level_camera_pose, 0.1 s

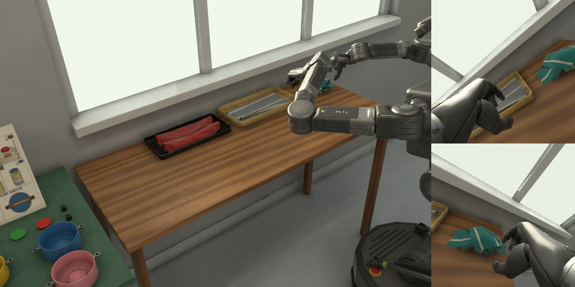R 500 816 1781, -16 96 24, -19 -27 94, 29, tips 15 17 124, 15 77 126, 6 44 74, -10 40 66, -21 39 59. L 308 814 1635, -12 98 16, 55 20 -81, 26, tips 15 -19 124, 15 -75 126, 7 -44 74, -10 -41 66, -21 -39 59. Base. Camera 937, -3 55 83, 100 6 0
R625704695484596524481473594029t500500500i500500500m500500500r500500500l500500500 L577703659488598516555520419026t500500500i500500500m500500500r500500500l500500500 B500500500

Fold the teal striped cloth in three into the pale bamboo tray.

R625704698484596524497475597031t500498500
